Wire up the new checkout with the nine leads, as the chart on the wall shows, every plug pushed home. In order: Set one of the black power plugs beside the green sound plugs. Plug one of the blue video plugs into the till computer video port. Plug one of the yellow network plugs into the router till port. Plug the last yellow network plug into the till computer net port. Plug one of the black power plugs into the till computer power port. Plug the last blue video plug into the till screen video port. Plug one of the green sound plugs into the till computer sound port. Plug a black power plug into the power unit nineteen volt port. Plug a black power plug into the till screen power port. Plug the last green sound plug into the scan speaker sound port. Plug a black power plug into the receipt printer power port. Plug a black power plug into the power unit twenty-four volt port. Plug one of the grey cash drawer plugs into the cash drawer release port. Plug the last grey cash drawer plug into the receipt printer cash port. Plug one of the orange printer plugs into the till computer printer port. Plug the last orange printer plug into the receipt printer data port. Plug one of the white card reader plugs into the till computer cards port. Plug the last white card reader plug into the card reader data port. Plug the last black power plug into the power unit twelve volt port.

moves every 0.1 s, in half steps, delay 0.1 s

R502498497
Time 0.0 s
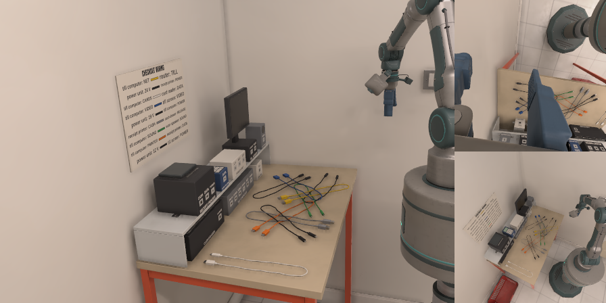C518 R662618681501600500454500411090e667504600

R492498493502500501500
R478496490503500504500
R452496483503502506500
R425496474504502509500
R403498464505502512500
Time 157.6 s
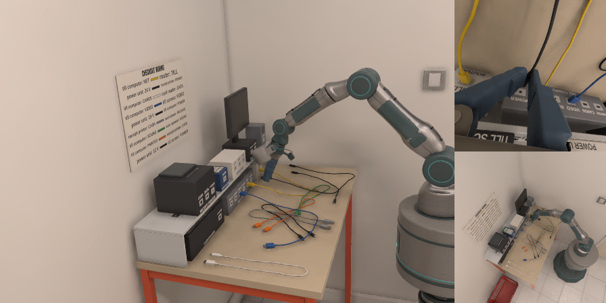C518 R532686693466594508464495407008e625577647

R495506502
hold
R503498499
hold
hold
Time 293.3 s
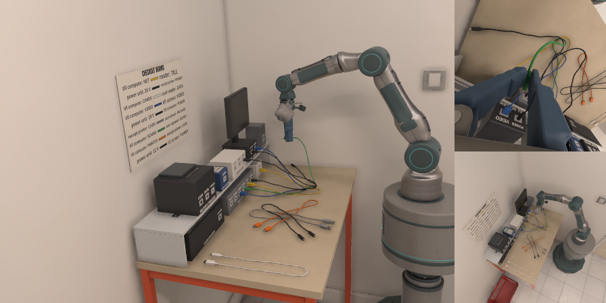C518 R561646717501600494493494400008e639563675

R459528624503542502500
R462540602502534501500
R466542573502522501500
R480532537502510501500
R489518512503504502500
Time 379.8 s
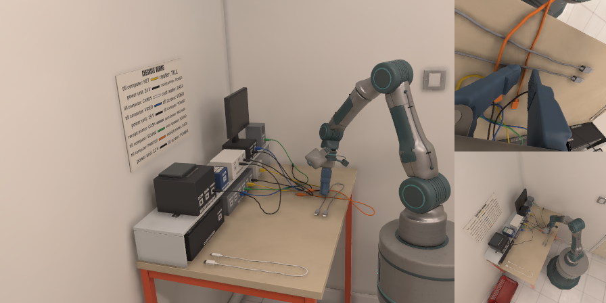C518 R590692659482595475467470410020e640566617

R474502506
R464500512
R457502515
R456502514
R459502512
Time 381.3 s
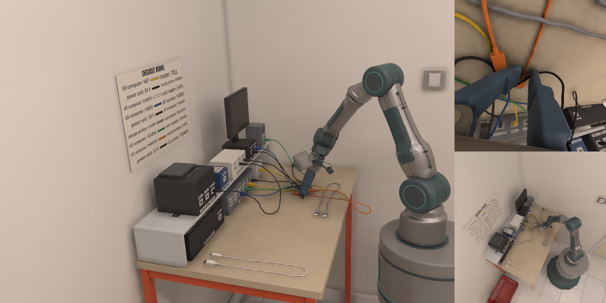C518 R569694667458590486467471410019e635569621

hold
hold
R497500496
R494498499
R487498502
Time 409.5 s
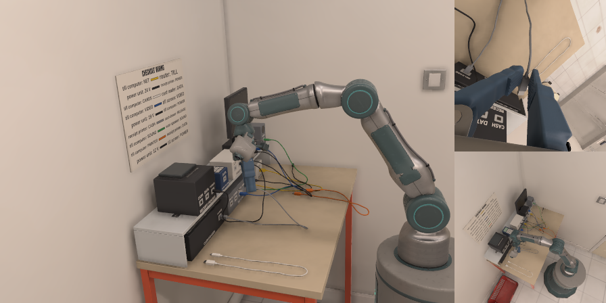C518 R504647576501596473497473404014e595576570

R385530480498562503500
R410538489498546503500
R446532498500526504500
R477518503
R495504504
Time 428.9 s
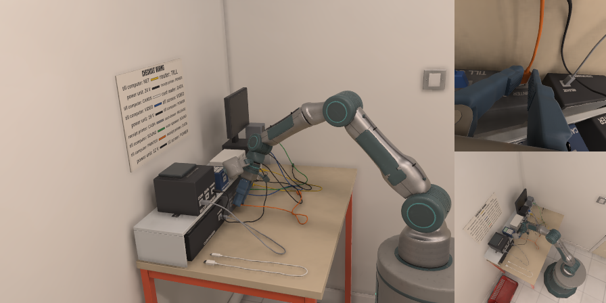C518 R500686637458589481468466411014e594586598

hold
R488494509503504502500
R485494510504506505500
R483494511504506505500
R481494510504506505500
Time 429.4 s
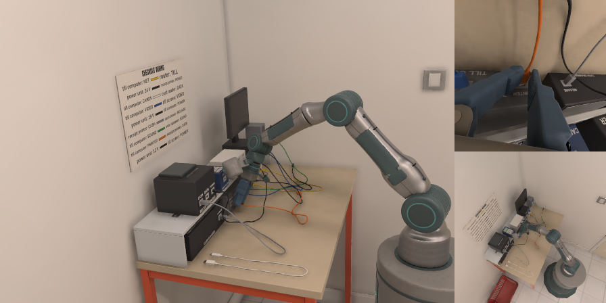C518 R499686637458589483465467413014e594586597

R482494513503504504500
R482494513503500504500
R483494514503496504500
R485494515503494502500
R485494515503494504500
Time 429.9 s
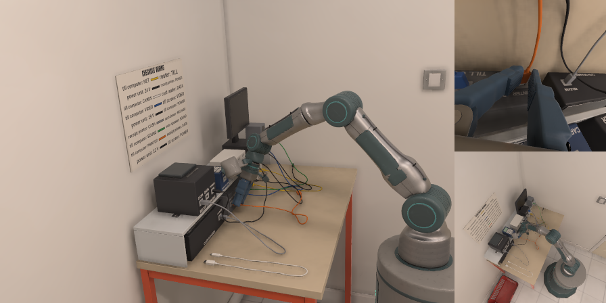C518 R499685637460590481465466412014e593587598

R483494514504496505500
R483496514505496507500
R483496514506494510500
R483496514506492510500
R483496514
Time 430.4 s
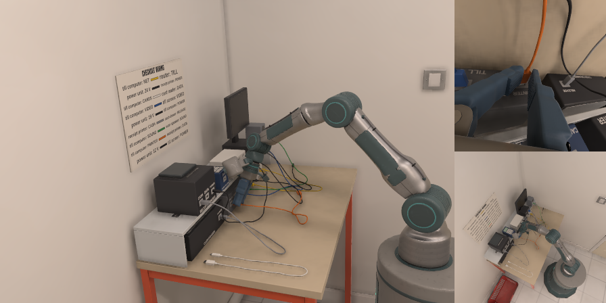C518 R500686637459589480471466410014e594587599

hold
R482494513503504506500
R482494513503506506500
R483494511506508506500
R483494509504506505500
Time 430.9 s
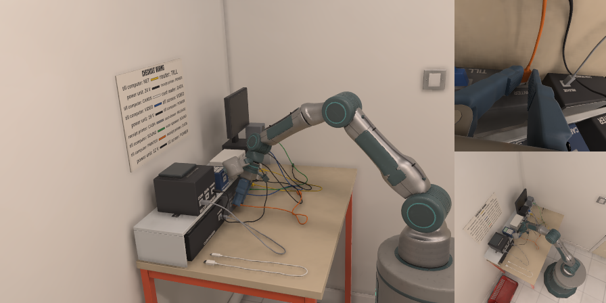C518 R497685639457589483468467411007e594587598

R498498499500502500493
R501498498
hold
hold
R501496498
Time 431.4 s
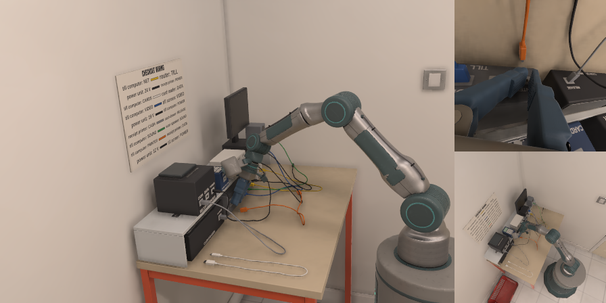C518 R497685639457588483468467411005e594586598

hold
hold
hold
hold
R505492498
R512486500500500500526
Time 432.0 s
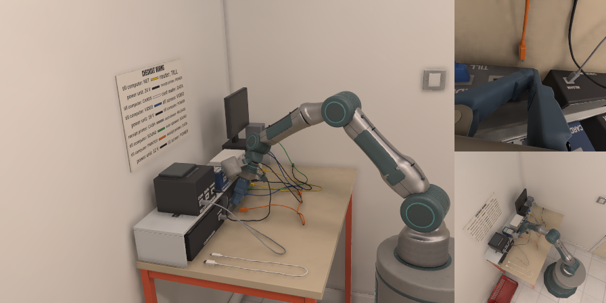C518 R498685639457588483468467411000e594586598

R521480500503502502500
R526478498506504501500
R524482497506506501500
R517490498506504501500
R508496498
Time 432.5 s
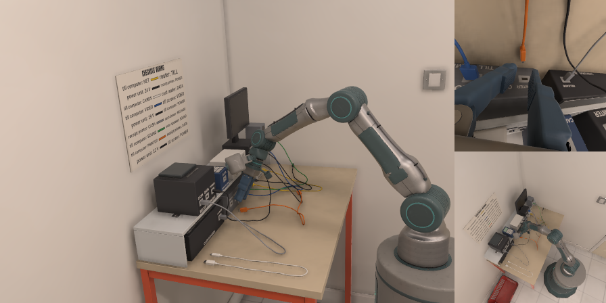C518 R503681639455588488466470411026e599581595

hold
hold
hold
hold
R502502492500496500519
R503508483498488499500
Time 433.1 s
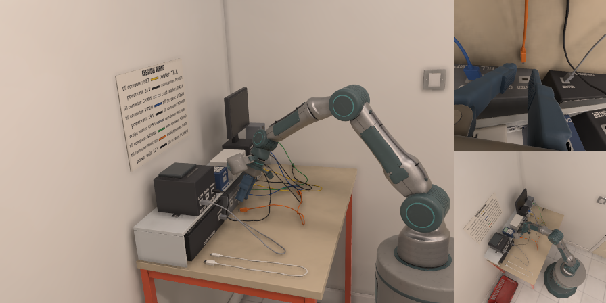C518 R503681638455589488467471410026e599581594

R505516471497478496500
R506522464498472495500
R503524470500476496500
R502522480499486497500
R503520490500494500500
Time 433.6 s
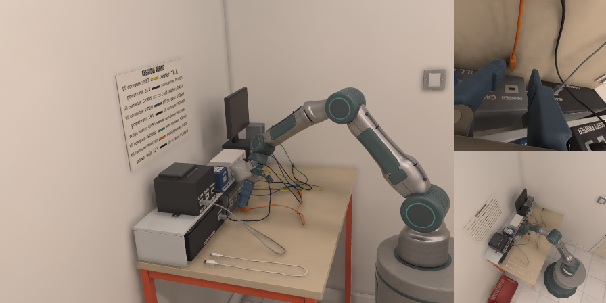C518 R503688631461590479483471406045e596583595

R503522495
R502516497
R500508496
R500500491
R500498484
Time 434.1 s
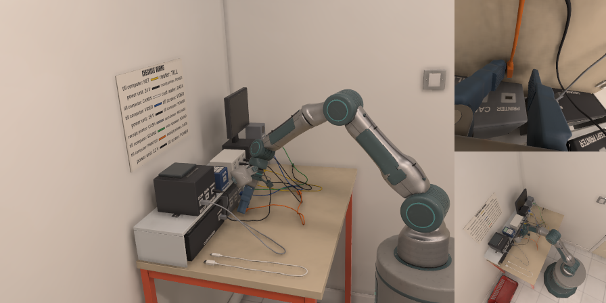C518 R503691630461590479484471406045e595584596

R498498483
R498498483
R498496487
R499492493500500500491
R503482502
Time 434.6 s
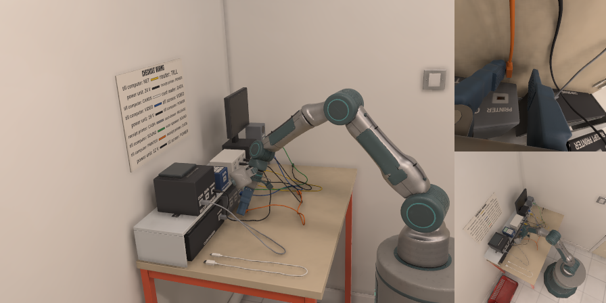C518 R503691627461590479484471406045e595583594

R509468512
R514458524
R517458530
R517470528
R511482517
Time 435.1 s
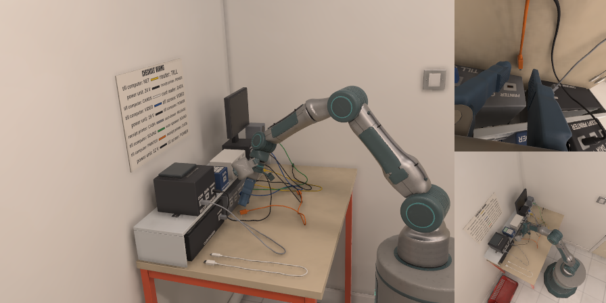C518 R506682633461590479484471406036e599581595

R505490507
hold
R503498499
hold
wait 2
R500504496495494497485
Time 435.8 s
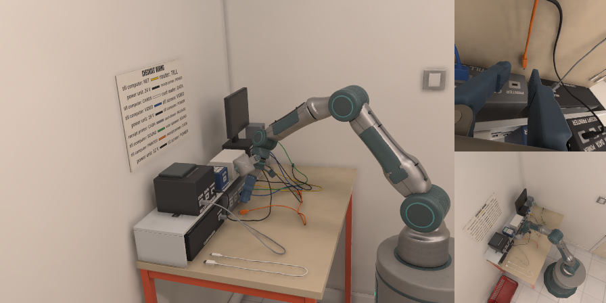C518 R507682634461590479484471406036e599581595

R499512493488486493500
R500526491481476489500
R499534490477472487500
R500534491483478490500
R501528494490488494500
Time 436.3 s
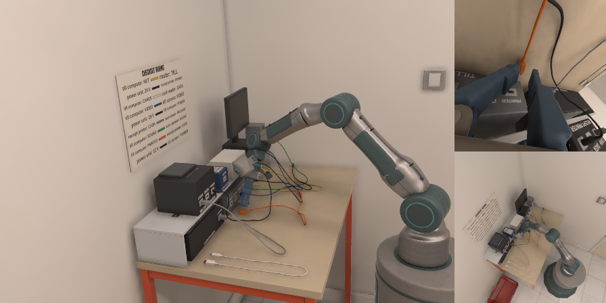C518 R506688633473588461496459409021e590593604

R503518495
R501516498
R501512498
R501506498500498500500
hold
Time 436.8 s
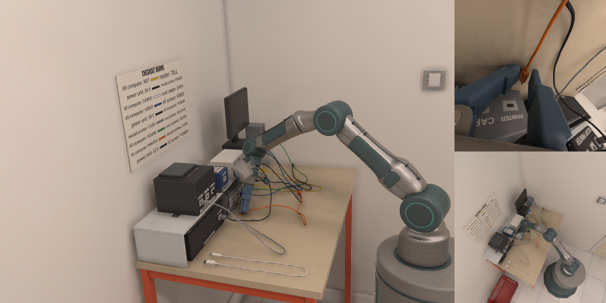C518 R506693632476587458499456410021e589595605

hold
R500506500500500500493
R499510502499500502480
R500512500
R501512498
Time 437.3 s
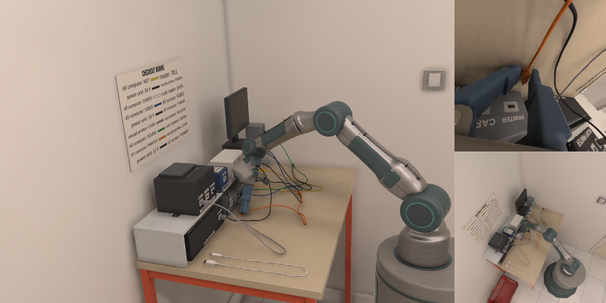C518 R506693633476587458499456410013e588596606

R501502498500500500500
hold
hold
R504494497
R506488497
R511480497506502501500
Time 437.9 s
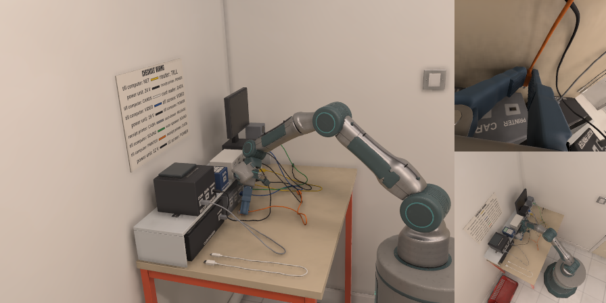C518 R506694633476587457499456410009e589596606

R512476500515504502500
R511484501530506499500
R510494503543508496500
R510498503555510496500
R511496504562510496500
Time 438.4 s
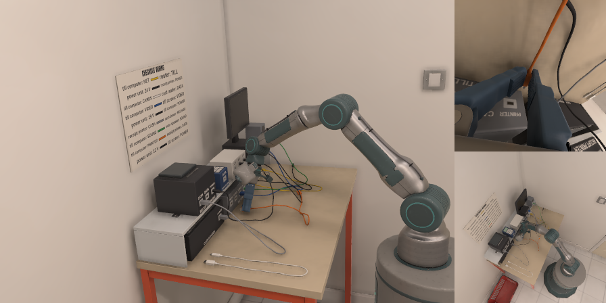C518 R509691634475595480494478403009e594584595

R511494504565510495500
R511492504563512494500
R511492504559512492500
R511492504558510491500
R507494504550508493500
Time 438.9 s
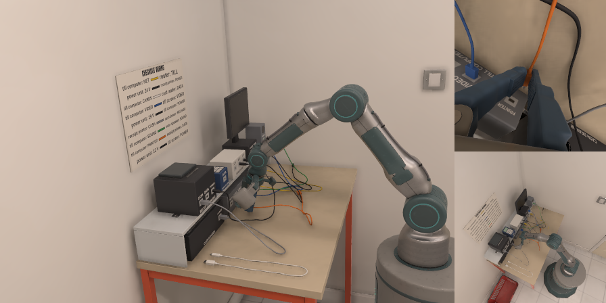C518 R512690635482592535486533407009e595578579

R505496503539506496500
R505502503523504497500
R504508500510502499500
R503510499
R502508501
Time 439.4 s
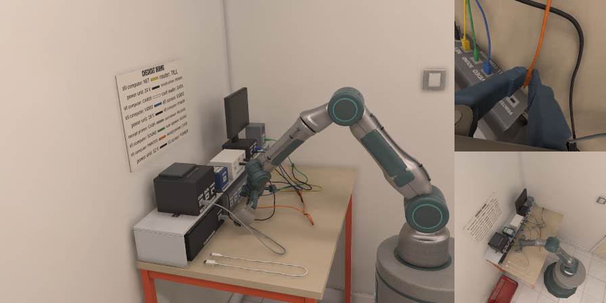C518 R512691636487582556484554418009e592579575

hold
R502500501
R503498499
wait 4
R502498501
hold
hold
hold
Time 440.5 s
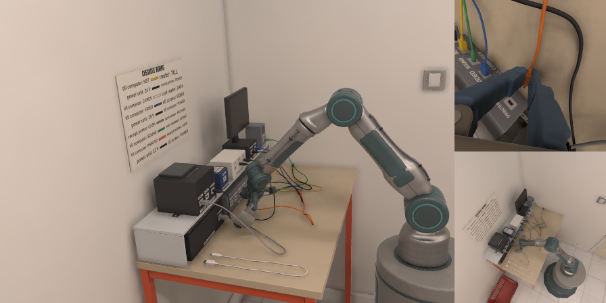C518 R512692636487582556484554418009e591579576

R502496501500500500515
hold
hold
R503498499
R502498497
R500496491
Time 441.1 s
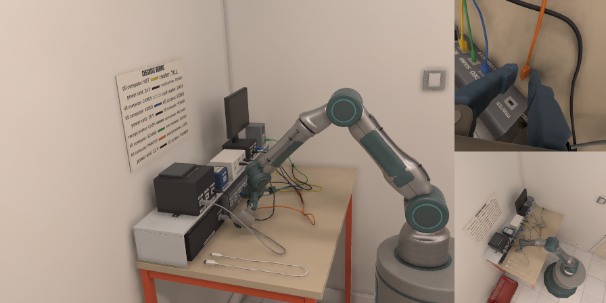C518 R513692636487582556484554418024e591579576

R499492486
R499486481
R497474480500500500512
R499460486497500501500
R500454491491500504500
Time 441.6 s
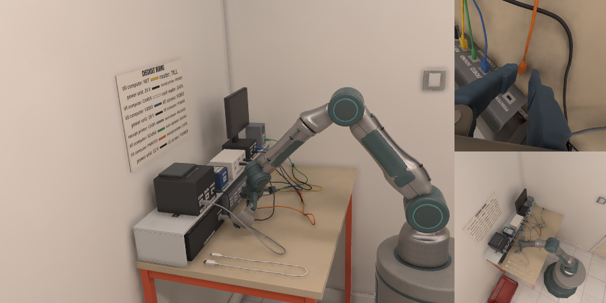C518 R512689632487582556484554418024e593577573

R504464500480500507500
R505478503466498511500
R506490506453498515500
R507494508445498517500
R506496510439498519500
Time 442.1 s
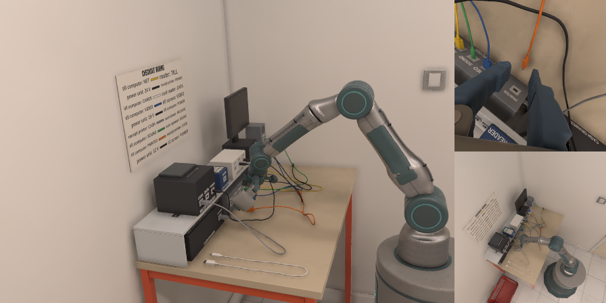C518 R512683632478592532481528406036e602574579

R505494507438498521500
R503492506443500521500
R504492505451502518500
R503494502465500513500
R502496501479500509500
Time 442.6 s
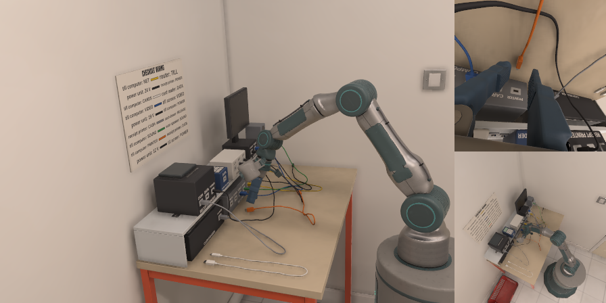C518 R514682634463592486480477405036e604577592

R501496498491500504500
hold
hold
R503496499
R506486497
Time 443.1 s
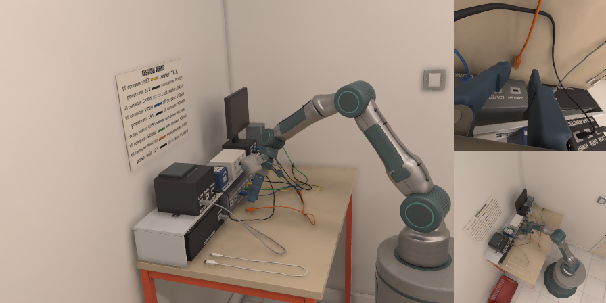C518 R514681634461590480481471406036e604578594

R514470496500502500500
R524438495499506497500
R531410497499510497470
R533390502498518495500
R532388513498526492500
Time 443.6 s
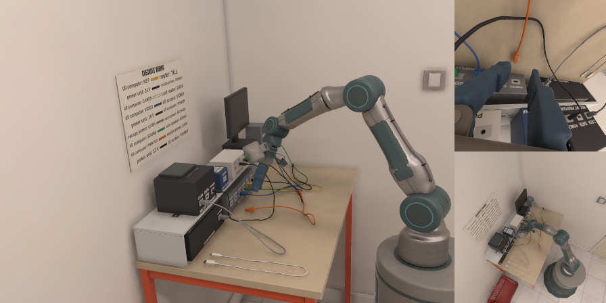C518 R520664634461590483473471408036e613571588

R536400527496532491500
R546420537496536491500
R564448554494542490500
R579472567493546487500
R592490577491550488500
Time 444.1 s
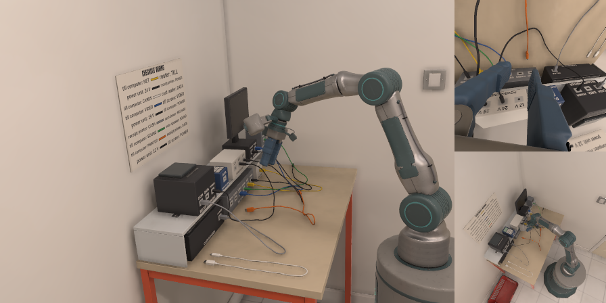C518 R534647646464593491441470425020e622567585

R596498578491550488500
R595502576490550490500
R588508572490550492500
R578530562490546492500
R562556548490542492500
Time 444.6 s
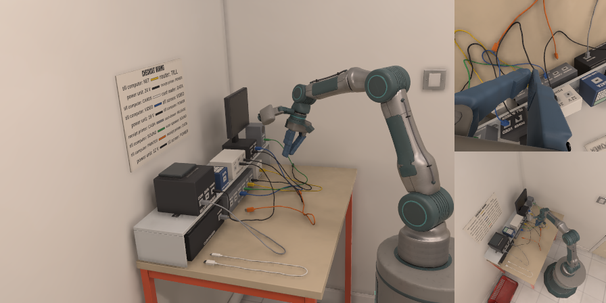C518 R557649665469595497413470462002e628567589

R540584531491536495500
R526602519493532496500
R518612512495528497500
R516606509495524497534
R510584503497516498500
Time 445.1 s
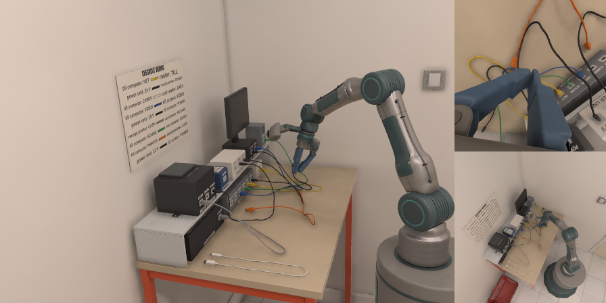C518 R565677671471596497405471492002e625571598

R504554500500510500500
R503524499
R504506497
R501498498500500500500
hold
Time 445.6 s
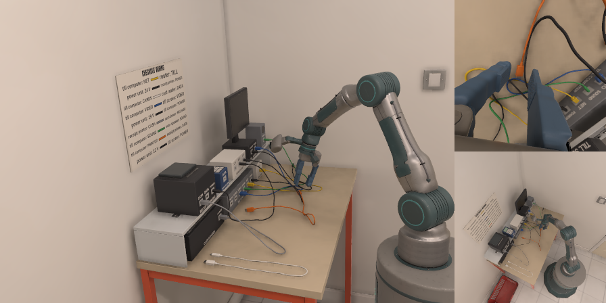C518 R565683671471596498405471495036e624573601

hold
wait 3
R500498496
hold
R500496496
hold
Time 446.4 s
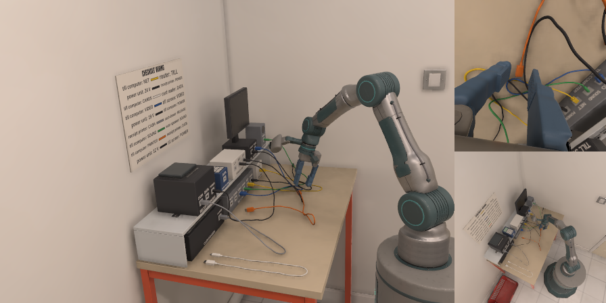C518 R565683671471596498404471495036e624573601

hold
hold
R500508500503498499486
R499518502504496500500
R498530503506494501500
R499534506508496502500
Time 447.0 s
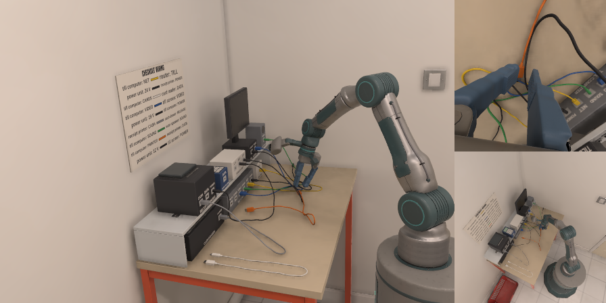C518 R565687672471596500405471492022e623574602

R500534504506498501500
R500526500503498499500
R501516498
R502510497
R506504497
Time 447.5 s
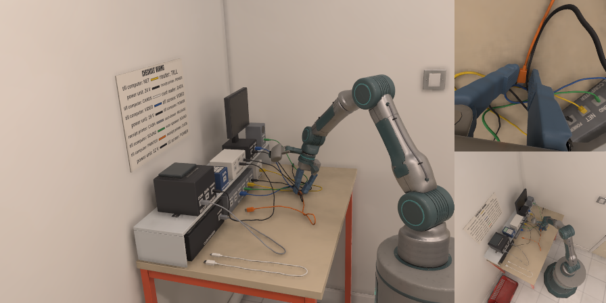C518 R564693673471596502405471490022e622575605

R512500500
R516496500
R518498501502500501500
R514498499506502501500
R509498500515506502500
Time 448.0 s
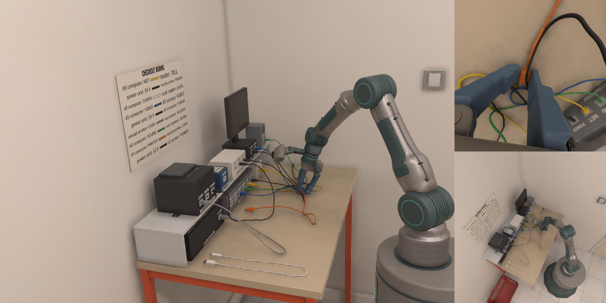C518 R568694673470595504405470489022e623575604

R504496497529510502500
R501496498537512503500
R501494498535510503500
R503496499524506502500
R503502499512504502500
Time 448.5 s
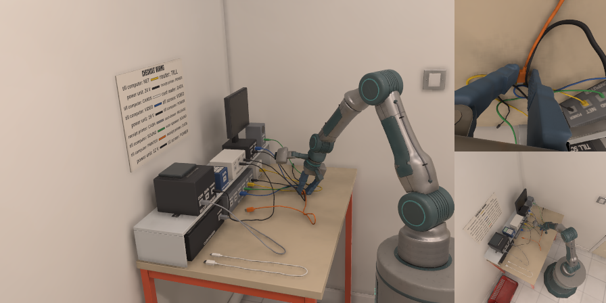C518 R568693673469590530405471489022e625570595

R501504498
R501506498
R499506497
hold
hold
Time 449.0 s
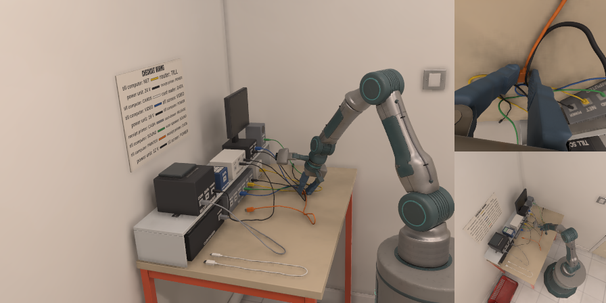C518 R568693673469590532405471490021e625570595

R499500497
R497490496499500502515
R497472496
R502454497
R506448497500500500500
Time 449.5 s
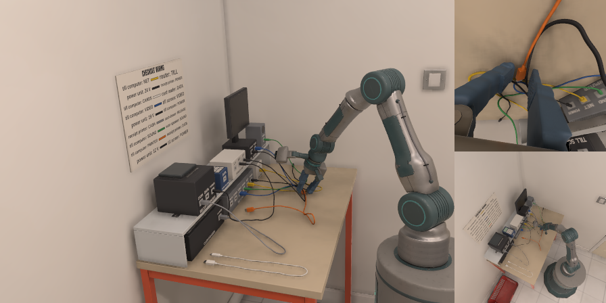C518 R568687673469590532405470490036e627568592

R510452499
R510466499
R508478498
hold
hold
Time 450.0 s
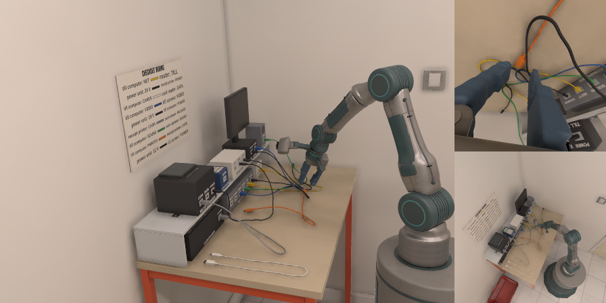C518 R570682673469590532405471490036e630566588

hold
hold
hold
R503482495
R502464492500498500500
R489438483500488500500
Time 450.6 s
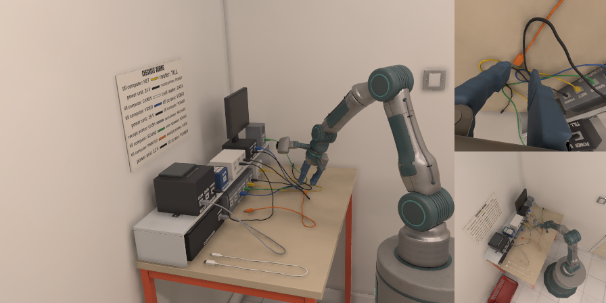C518 R570680673469590532405471490036e631565586

R473422471500478500470
R445418458500464500500
R422424450500454500500
R409430445500448500500
R406432443499446502500
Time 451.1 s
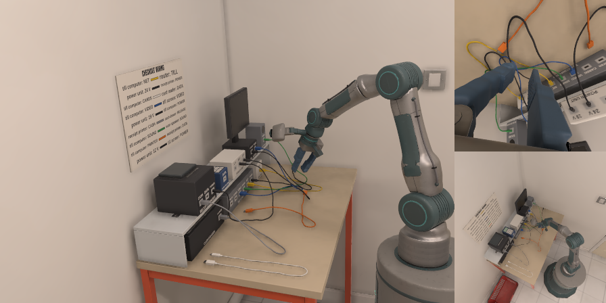C518 R557661664462590522411472463005e632563580

R405436440499446502500
R401442440499446502500
R395456437497442501500
R395476435497440501500
R403512439496442503500
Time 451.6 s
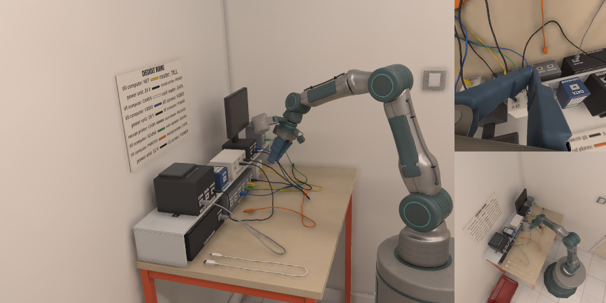C518 R532647649457590501439472425002e622566583

R419544448498446503500
R443578462498452503500
R463600472499458502500
R476614482499466502500
R483610486499472502534
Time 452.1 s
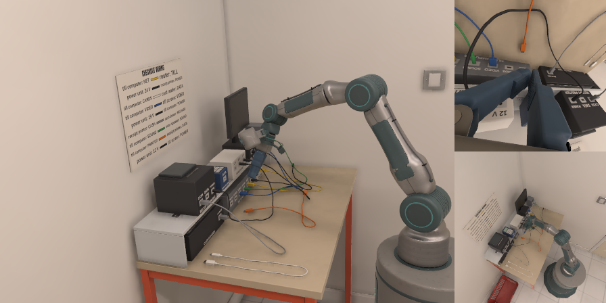C518 R514668638461590481480471406002e607575593

R490586490500482500500
R495556493500490500500
R498526495
hold
R501498498
